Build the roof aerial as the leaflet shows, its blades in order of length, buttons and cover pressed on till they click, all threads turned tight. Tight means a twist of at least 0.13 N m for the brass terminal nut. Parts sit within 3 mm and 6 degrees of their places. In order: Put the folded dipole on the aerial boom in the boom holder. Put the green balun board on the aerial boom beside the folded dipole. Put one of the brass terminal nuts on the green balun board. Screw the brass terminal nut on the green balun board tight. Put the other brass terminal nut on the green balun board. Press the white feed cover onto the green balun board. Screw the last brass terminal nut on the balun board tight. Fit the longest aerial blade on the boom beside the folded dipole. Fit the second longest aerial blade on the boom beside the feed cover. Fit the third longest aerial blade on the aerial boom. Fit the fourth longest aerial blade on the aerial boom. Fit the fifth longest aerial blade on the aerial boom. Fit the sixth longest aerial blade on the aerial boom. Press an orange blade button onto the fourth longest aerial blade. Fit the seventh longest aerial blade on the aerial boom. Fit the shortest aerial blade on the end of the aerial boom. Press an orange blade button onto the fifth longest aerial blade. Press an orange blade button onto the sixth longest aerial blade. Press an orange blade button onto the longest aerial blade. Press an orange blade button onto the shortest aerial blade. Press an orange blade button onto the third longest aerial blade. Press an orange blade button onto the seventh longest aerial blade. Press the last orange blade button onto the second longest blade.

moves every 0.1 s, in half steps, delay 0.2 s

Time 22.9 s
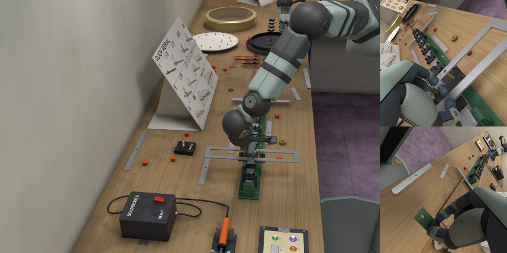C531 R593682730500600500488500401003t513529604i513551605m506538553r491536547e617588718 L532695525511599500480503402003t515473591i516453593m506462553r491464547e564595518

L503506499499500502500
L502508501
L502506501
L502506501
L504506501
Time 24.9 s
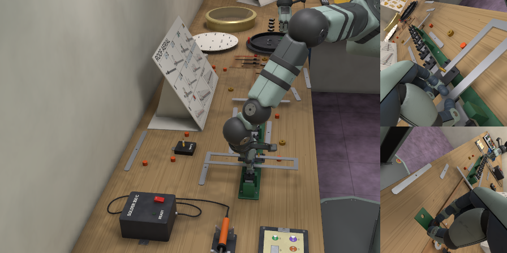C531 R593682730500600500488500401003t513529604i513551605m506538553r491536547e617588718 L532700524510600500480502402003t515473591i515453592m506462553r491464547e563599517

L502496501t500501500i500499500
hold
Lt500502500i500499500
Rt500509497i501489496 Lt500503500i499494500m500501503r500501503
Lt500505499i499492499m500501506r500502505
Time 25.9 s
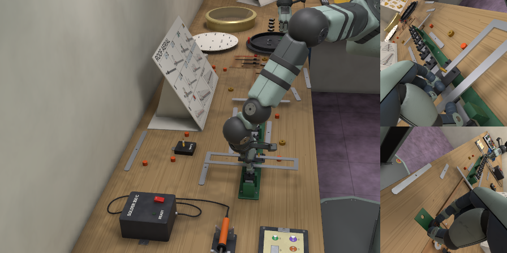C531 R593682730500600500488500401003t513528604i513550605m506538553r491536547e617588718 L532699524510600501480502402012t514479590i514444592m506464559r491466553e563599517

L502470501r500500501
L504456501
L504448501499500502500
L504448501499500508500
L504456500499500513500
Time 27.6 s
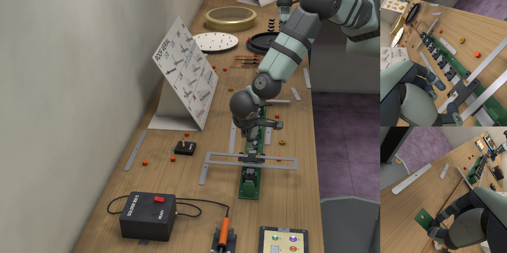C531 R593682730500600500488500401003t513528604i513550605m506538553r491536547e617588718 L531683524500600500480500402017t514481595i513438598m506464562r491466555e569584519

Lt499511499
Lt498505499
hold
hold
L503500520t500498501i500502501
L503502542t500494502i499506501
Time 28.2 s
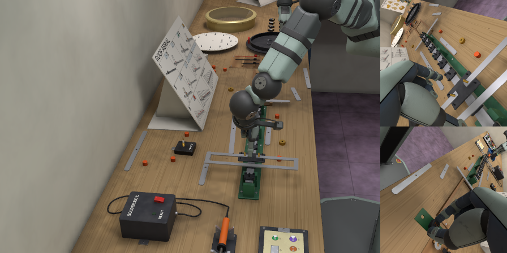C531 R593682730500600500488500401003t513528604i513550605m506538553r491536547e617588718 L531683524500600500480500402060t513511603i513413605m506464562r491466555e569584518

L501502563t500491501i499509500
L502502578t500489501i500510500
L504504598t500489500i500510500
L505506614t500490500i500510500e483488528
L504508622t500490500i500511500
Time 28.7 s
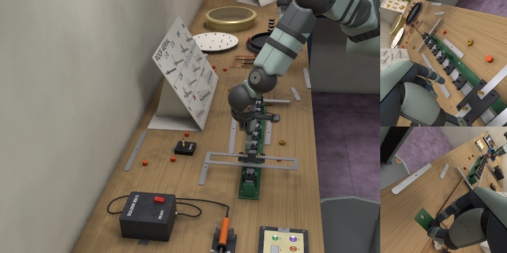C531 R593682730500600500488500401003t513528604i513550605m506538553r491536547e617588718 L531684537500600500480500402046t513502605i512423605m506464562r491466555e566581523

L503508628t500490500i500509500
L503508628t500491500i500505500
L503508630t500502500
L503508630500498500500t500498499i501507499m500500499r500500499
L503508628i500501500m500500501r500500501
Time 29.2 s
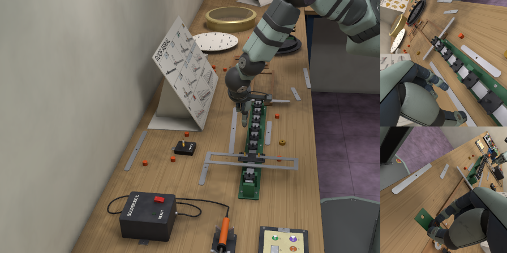C531 R593682730500600500488500401003t513528604i513550605m506538553r491536547e617588718 L532687570500600500480500402024t513487605i512437605m506464562r491466555e559579532

L503508630t500499500i500501500r500500501
L503508630t500495499i500503499m499500500r500500499
L503508630t500498500i500499500m499500500r500500499
L501508627501498503500t500498500e473526584
L501508627r500500501
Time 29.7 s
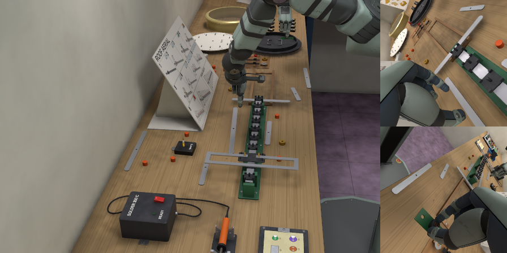C531 R593682730500600500488500401003t513528604i513550605m506538553r491536547e617588718 L532689606500600499481499402021t513485604i513440605m505464562r491466556e549583552

L502508626
L503510628
L501510627
L501512617
L503516602
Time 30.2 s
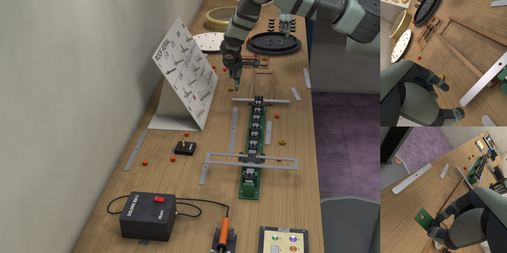C531 R593682730500600500488500401003t513528604i513550605m506538553r491536547e617588718 L532692642499600500482499402020t513483604i513439605m505464562r491466556e544590577

L502524578502498501500
L500528556
L500528532
L500524515
L500514504
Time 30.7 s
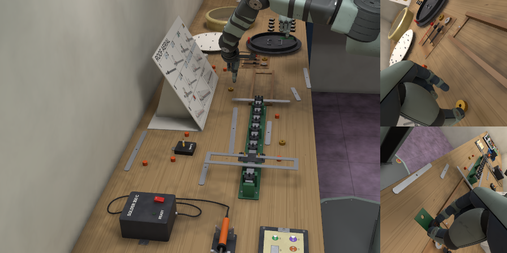C531 R593682730500600500488500401003t513528604i513550605m506538553r491536547e617588718 L532698668500600500482500402020t513483604i513439605m505464562r491466556e546601597

L501504498
hold
hold
hold
hold
L500498494
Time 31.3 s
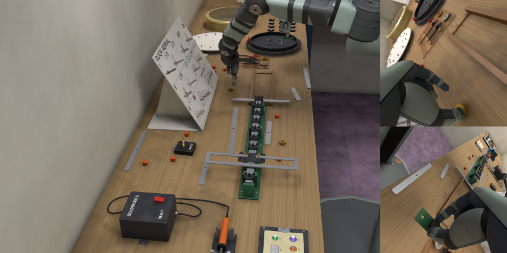C531 R593682730500600500488500401003t513528604i513550605m506538553r491536547e617588718 L532702670499600500482500402020t513483604i513439605m505464562r491466556e547605599

hold
L500498494
hold
hold
L496506499
L490512498
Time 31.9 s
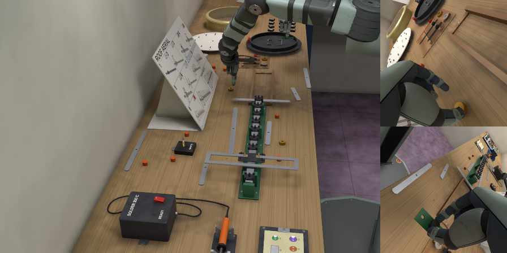C531 R593682730500600500488500401003t513528604i513550605m506538553r491536547e617588718 L532702669499600500482500402020t513483604i513439605m505464562r491466556e546604598

L488518497
L488522497
L493522497
L497520497
L499514497
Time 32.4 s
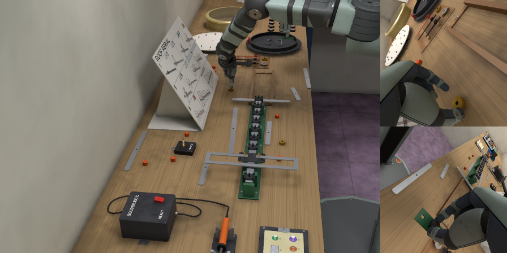C531 R593682730500600500488500401003t513528604i513550605m506538553r491536547e617588718 L529705670499600500482500402020t513483604i513439605m505464562r491466556e546609599

L501510498
hold
hold
hold
hold
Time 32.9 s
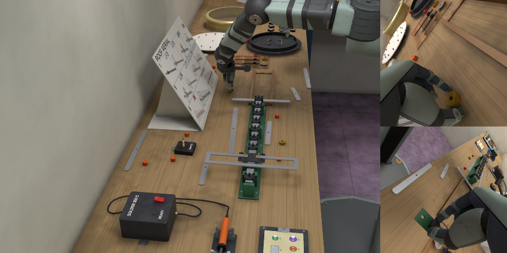C531 R593682730500600500488500401003t513528604i513550605m506538553r491536547e617588718 L528709670499600500482500402020t513483604i513439605m505464562r491466556e546613600

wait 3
L503498497t500496500i500503500
Lt500495500i500505500
Lt500495500
Lt500496500i500505500
Lt500496500i500505500
Lt500496500i500505500
Lt500496500i500505500
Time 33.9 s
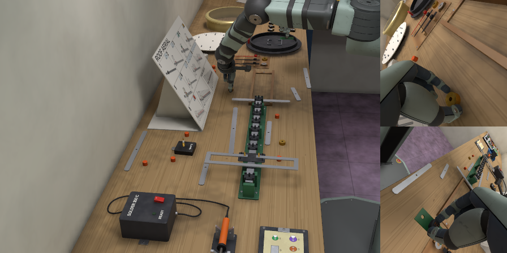C531 R593682730500600500488500401003t513528604i513550605m506538553r491536547e617588718 L529709670499600500482500402012t513478604i513443605m505464562r491466556e546612600

Lt500499499i500503499
Lt500495499i501506498m501500499r500500498
Lt500492498i501508497m501500497
Lr500500497
Lt501491498i501508498m500500497
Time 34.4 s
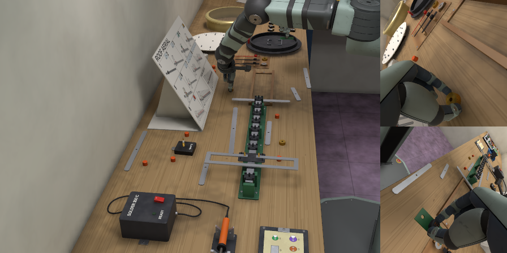C531 R593682730500600500488500401003t513528604i513550605m506538553r491536547e617588718 L529709670499600500482500402008t513476604i513447605m505464562r491466555e546612600

Lm500500497r500500498
Lr500500498
L501498498m500500497r500500498
Rt502510497i502490496 L501494498
L503486499m500500497r500500498
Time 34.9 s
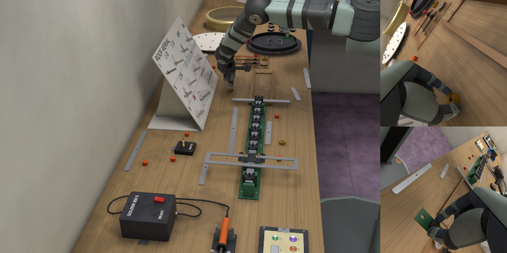C531 R593682730500600500488500401003t513528604i513550605m506538553r491536547e617588718 L529709670499600500482500402007t512475604i513448605m506464557r491466552e546612600

L501472496
L501456496
L501440496m500499499r500499498
L501426496e498452482
L504414489500504500500e501440475
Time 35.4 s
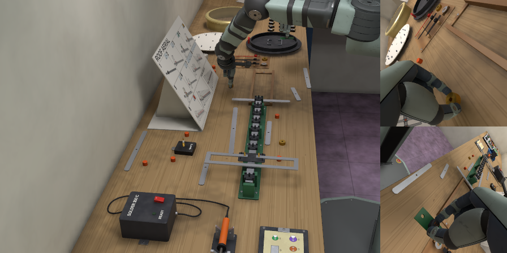C531 R593682730500600500488500401003t514528604i514550605m506538553r491536547e617588718 L529704670499600500482500402007t512475604i513448605m506464554r491466549e546608599

L508402473500508500500
L513412445500512500500r500499499
L520438411501516498500
L524466391501518498500
L526486385498518499500
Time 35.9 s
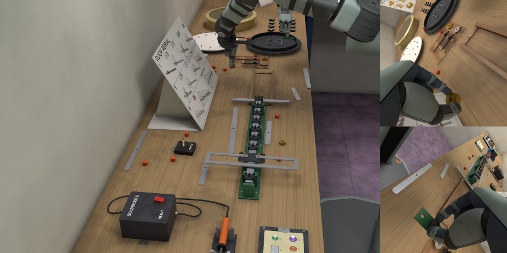C531 R593682730500600500488500401003t514528604i514550605m506538553r491536547e617588718 L530683666499600501479500402008t512475604i513448605m506463553r491465548e547589590

L525498392498518499500
L523504404500516500500
L519510419500512500500
L517514436500510500500
L511518455498508499500
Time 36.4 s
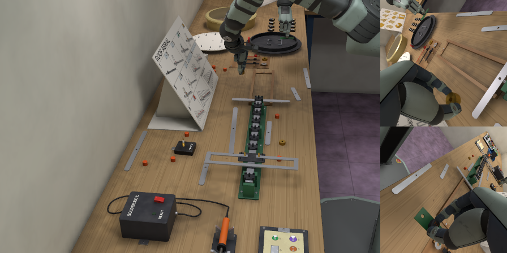C531 R593682730500600500488500401003t514528604i514550605m506538553r491536547e617588718 L536677638499600501463500407008t512475604i513448605m506463553r491464547e549578571

L506520474
L504516489500502500500
L502508494
hold
hold
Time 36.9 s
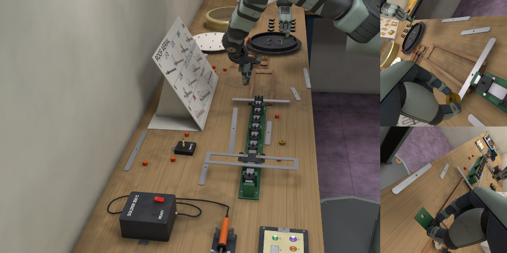C531 R593682730500600500488500401003t514528604i514550605m506538553r491536547e617588718 L539682625499600500457500410008t512475604i513448605m506463553r491464547e548579566

hold
B498504503
Lt502491498m500500499r500499500 B494515510
B488529520
B483541529
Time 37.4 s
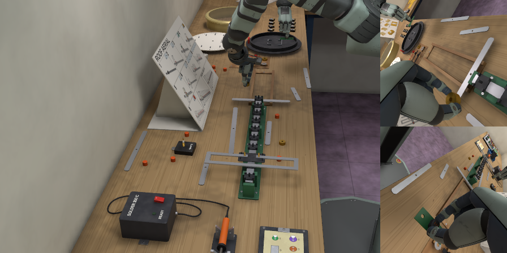C531 R592683729500600500488500401003t514528604i514550605m506538553r491536547e617588718 L539682624499600500457500410008t512475604i513448605m506463553r491464547e548579565

B480548533
B481547532
B484538526
B489524518
B495511508
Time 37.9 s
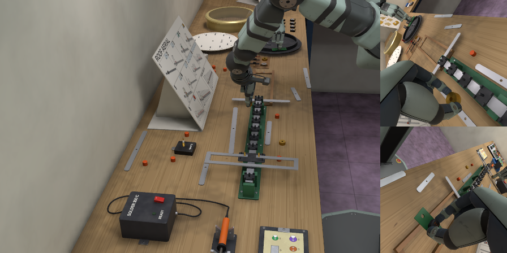C531 R579681695500600501499501400003t514528604i514550605m506538553r491536547e605587690 L537683584499600501467501406008t513475605i513448605m506463552r491463547e553579531

B497510507
B495523515
B491539526
B488548532
B486551534
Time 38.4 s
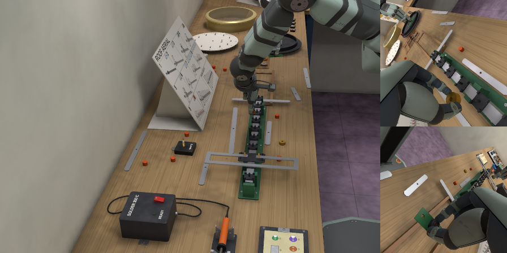C531 R573684685500600499504499400003t514528604i514550605m506538553r491536547e600588677 L537682572499600499472498404008t513475605i513448605m506463552r491463547e555579515

B487547530
B491535522
B496517511
hold
hold
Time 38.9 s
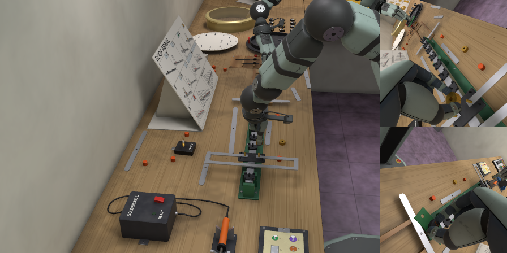C531 R562681647500600501515501401003t514528604i514550605m506538553r491536547e588588645 L537683532499600501482501402008t513475605i513448605m506463552r491463547e562579479

L501498503
hold
hold
hold
hold
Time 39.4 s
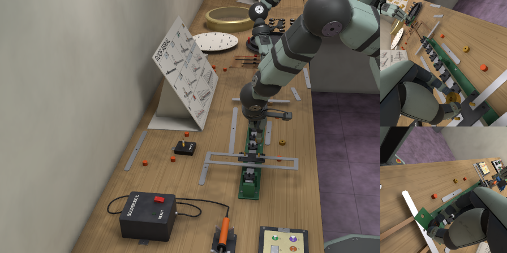C531 R562682649500600500515500401003t514528604i514550605m506538553r491536547e588588644 L537682534499600500482500402008t513475605i513448605m506463552r491463547e563579479

hold
hold
R501498496 L503498497
R498498478500502500500 L510490485
R493498458 L520484471
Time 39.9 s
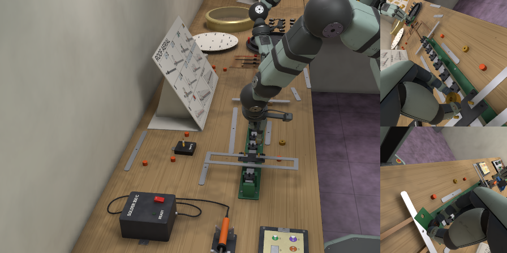C531 R562682649500600500515500401003t514528604i514550605m506538553r491536547e588588644 L537682533499600500482500402008t513475605i513448605m506463552r491463547e563579478

R489496440500504500500 L533486455
R483496422500506500500 L540492443
R478498403500508500500t500510497i501491497 L541500441
R475498389502510501500 L538506446
R472498379499510502500 L527510463t500491498
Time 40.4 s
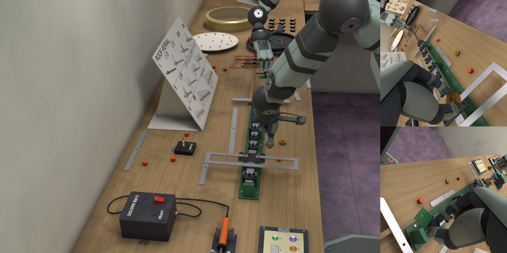C531 R558682634500600500511500401003t514528604i514550605m506538553r491536547e584584636 L544680522499600500482500402008t513475605i513448605m506463552r491463547e568575472

R471498372499510502500 L517512479
R470498374499510502500 L508508490499500497500
R470498374500510500500
R472498375500510500500
R472498375499510502500
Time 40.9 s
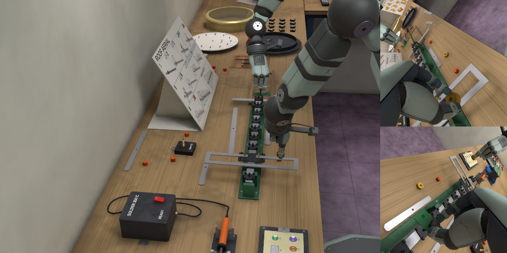C531 R549682600500600500501500400003t513528604i513550605m506538553r491536547e580579616 L549683515500600500482500402008t513475605i513448605m506463552r491463547e571575466

R472498375497510501500e498504450
R472498375497512501500e497506469
R469498376499512502500e496510483
R472498379499510502500e491518484
R474502386499510502500e486530482
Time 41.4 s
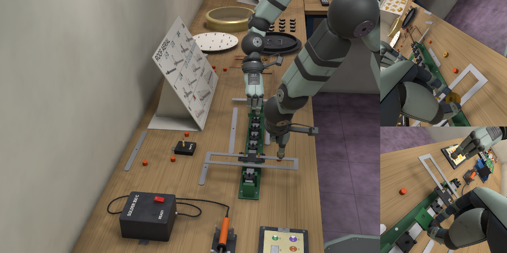C531 R541682566500600500491500400003t513528604i513550605m506538553r491536547e579579600 L549682515500600500482500402007t513475605i513448605m506463552r491463547e571575467

R477508401499508502500e484538487
R482516420499506502500e482546486
R489524442499506502500e484544485
R494526465e485542490
R498524484e488534497
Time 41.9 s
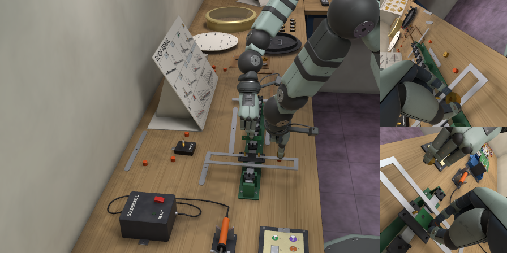C531 R534685538500600500484500401003t513528604i513550605m506538553r491536547e576587596 L549683515500600500482500402007t513475605i513448605m506463552r491463547e571575467

R501514498e494520500
hold
hold
hold
hold
hold
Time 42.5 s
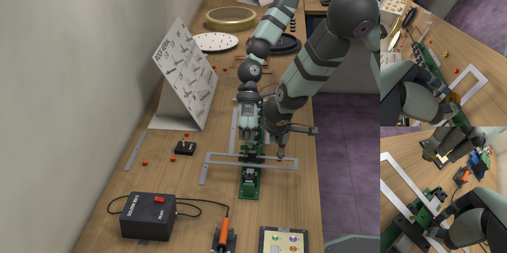C531 R533689535499600500483500402003t513528604i513550605m506538553r491536547e574593595 L549682515500600500482500402007t513475605i513448605m506463552r491463547e571575467

L503500503
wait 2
L501498503
hold
R502500501
R504502501500502500500
R506506500500504500500
R506508500499504502500
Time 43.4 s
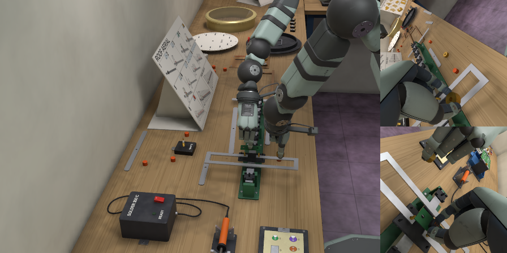C531 R533689535499600500483500402003t513528604i513550605m506538553r491537547e574593595 L549683515500600500482500402007t513475605i513448605m506463552r491463547e570575467

R506508500e496510505
R506508500501502503500e495512507
R504508500499504502500e496512505
R504508501e496512505
R504508501e497512503
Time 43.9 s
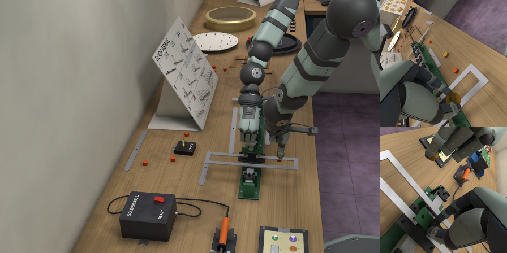C531 R534691534498600500480500402003t513528604i513550605m506538553r491536547e573594595 L549683515500600500482500402007t513475605i513448605m506463552r491463547e570575467

R501508503
R501508503
R502508501
R504508501
R504508501
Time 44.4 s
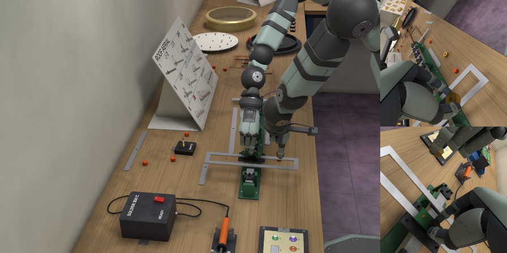C531 R534694535498600500479499402003t513528604i513550605m506538553r491536547e573596596 L549683515500600500482500402007t513475605i513448605m506463552r491463547e570575467

R504506501
R502504501
hold
hold
R502500501t501508498i501493498
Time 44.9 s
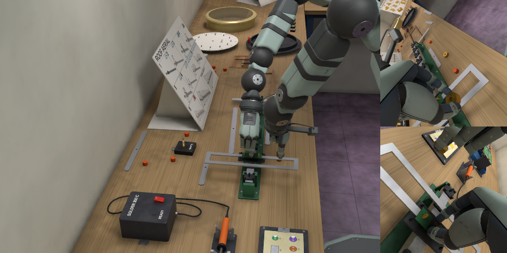C531 R534696534498600500479499402003t513528604i513550605m506538553r491536547e572598596 L549683515500600500482500402007t513475605i513448605m506463552r491463547e570575467

Rt500503499i500498499
Rt500499500i500501500
hold
Rt500499500i500501500
Ri500501500
R503498503t500497500i500503500
Rt500496500i500504500
Rt500496500i500503500m500500501r500499501
R502498501i499502500m500499505r500499504
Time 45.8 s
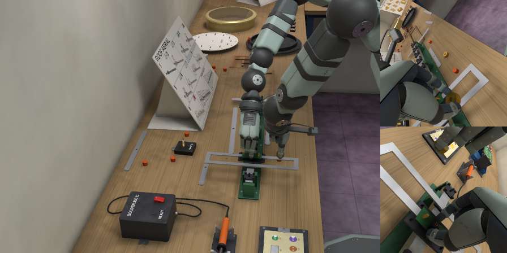C531 R534696535498600500479499402008t512525604i513553605m506538553r491536547e572598595 L549683515500600500482500402007t513475605i513448605m506463552r491463547e570575467

R502492501i499502500r500498506
R502476501t500499500m499500505r500498506
R503456503r500499504 Lt502491497i501507498
R504438506m500501503
R506436522m500500502r500500501
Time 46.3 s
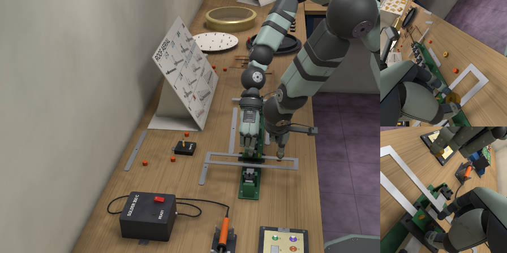C531 R534693534498600500479499402013t512522604i512557605m505537558r492534554e573596596 L549683515500600500482500402007t513475605i513448605m506463552r491463547e570575467

R511446558501500498500m500500502r500500501
R518464586 L497500507
R520484596499500497500m500500501 L486502518
R518498591m500500501 L473504530
R513506576501500498500 L458506541
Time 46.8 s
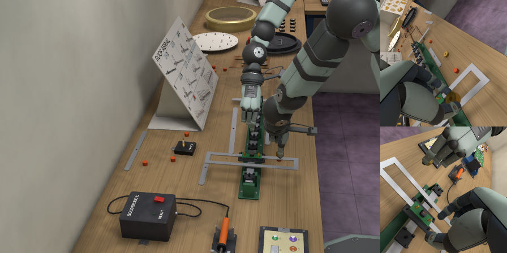C531 R536680548498600500478500402014t512521604i512558605m505537561r491534555e577582604 L548683516500600500482500402007t514474604i513447606m506463552r491463547e570575467

R510510556501498498500e502506537 L449508549
R508516533m500500501 L444512555
R506516517501500498500 L446514556t500492498i501508498
R503508508 L453514548
L464514537501500503500
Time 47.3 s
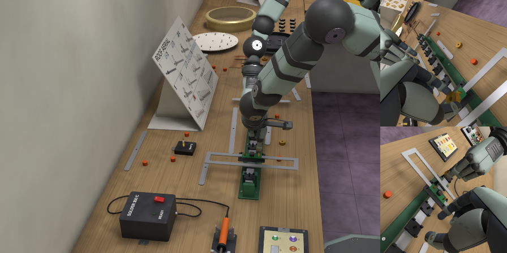C531 R539683563500600500479500402014t512521604i512558605m505537562r491534555e579581616 L535686529500600500482500402007t514474604i513447606m506463552r491463547e562581476

L478516524
L490514513
L498508506
hold
hold
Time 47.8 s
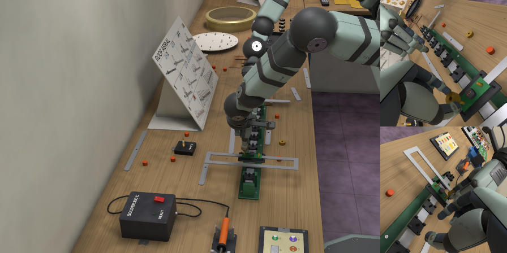C531 R539683564501600500479500402014t512521604i512558605m505537562r491534555e579582616 L528690536500600500482500402007t513474604i513447606m506463552r491463547e557588483

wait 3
L502500501
L503502499
L503504499
L503504499
L502506501
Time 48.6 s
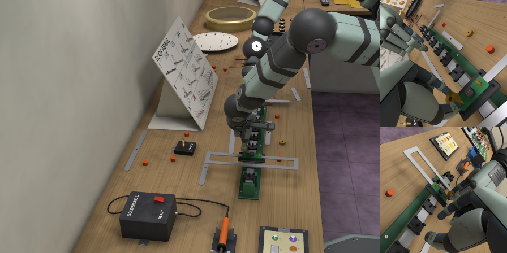C531 R539683564501600500479500402014t512521604i512558605m505537562r491534555e579582616 L528690536499600500482500402007t513474604i513447606m506463552r491463547e557588483

L504508501
L504508501
L502506501
L502506501
L504508501
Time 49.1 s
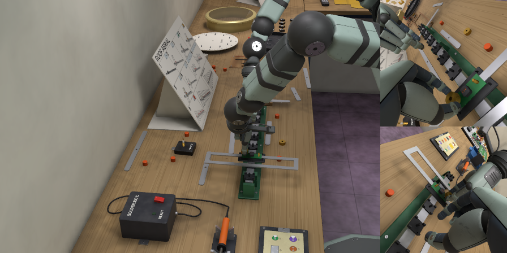C531 R539683564501600500479500402014t512521604i512558605m505537562r491534555e579582616 L528693536499600500482500402007t513474604i513447606m506463552r491463547e556590484

Lt499493498i501509497
hold
hold
L503500499498500499500
hold
L500500500500502500500
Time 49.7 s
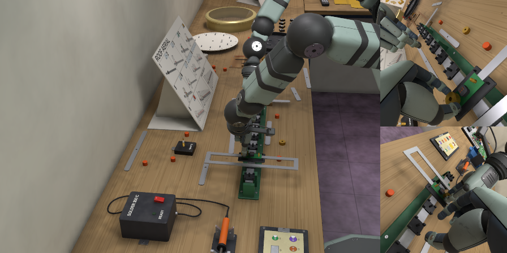C531 R539683564501600500479500402014t512521604i512558605m505537562r491534555e579582616 L528694536499600500482500402007t513475604i513447605m506463552r491463547e556591484

L500500500500530500500
L503500499500568500500
L502500501500588500500
L502500501500590500500
L502498501500562500500
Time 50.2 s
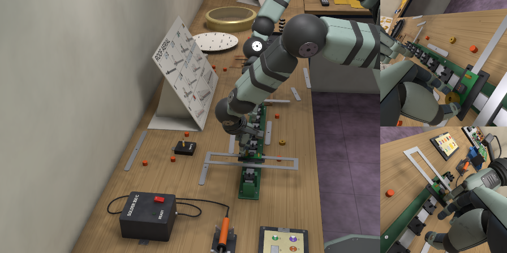C531 R539683564500600500479500402014t512521604i512558605m505537562r491534555e579582616 L528694536499600500451500413007t512475604i513447605m506463552r491463547e554593489

L502498501500524500500
L502500501500504500500
hold
Lt500493498i501507498
L502498501t500497499i500503499
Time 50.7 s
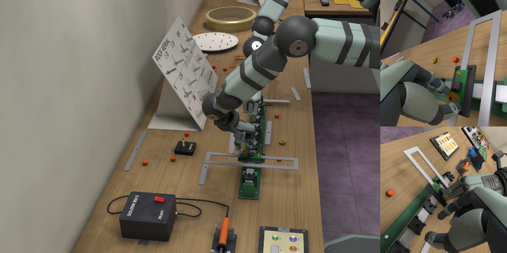C531 R539683564501600500479500402014t512521604i512558605m505537562r491534555e579582616 L528694536500600500423500436007t513475604i513447605m506463552r491463547e553597499

Lt500501500i500499500
hold
Lt500501500
Lt500501500i500499500
Lt500502500i500498500
hold
Lm500500502r500501502
L503496499m500501505r500502505
L504494500r500502505
L503490503497500503500m500500505r500502505
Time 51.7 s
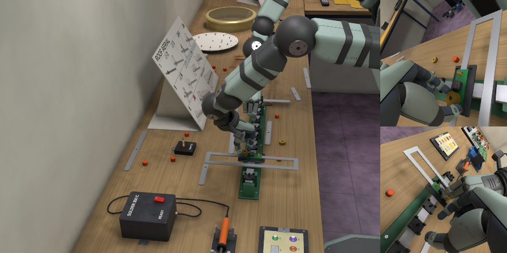C531 R539683564501600500479500402014t512521604i512558605m505537562r491534555e579582616 L528694536500600500423500436012t513478604i513444605m506463553r491464548e553597499

L502486507494500509500r500501504
L502486505494482509500m499499503
L501488503497460503500m499500502r500500502
L503494499500466500500
Lm500500502
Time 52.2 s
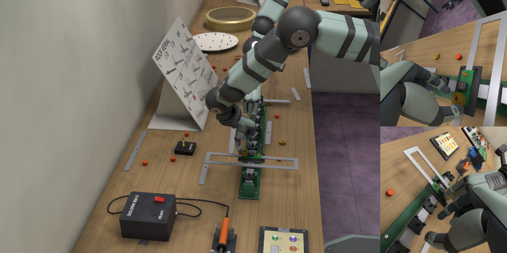C531 R539683564501600500479500402014t512521604i512558605m505537562r491534555e579582616 L527691537496600496430494429012t513478604i513443605m505463560r492466555e554592500

L502498501500498500500
L501498503
L501498503500498500500i500501500m500500501
L502498501500466500500t500496500i500505500e504496467
L503498499500424500500
